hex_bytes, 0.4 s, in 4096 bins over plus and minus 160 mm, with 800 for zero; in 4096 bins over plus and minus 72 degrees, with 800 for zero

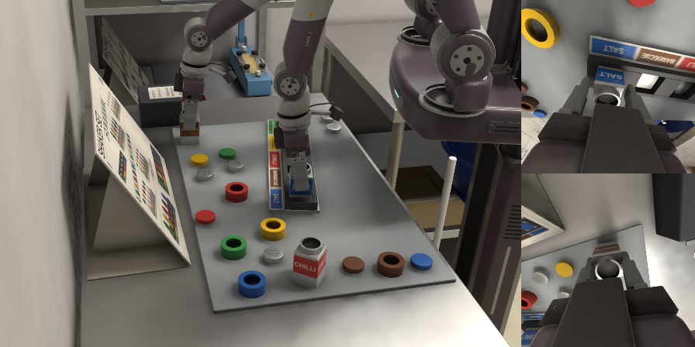R -161 725 1495, -13 99 -1, -10 0 99, 47. L 104 719 1219, 15 99 0, 0 0 100, 66. Base. Camera 796, 1 51 86, 100 -2 0

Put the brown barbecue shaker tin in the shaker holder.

7DF7DC7627FF7FC80199E7E67F773F8008008004C2800800800
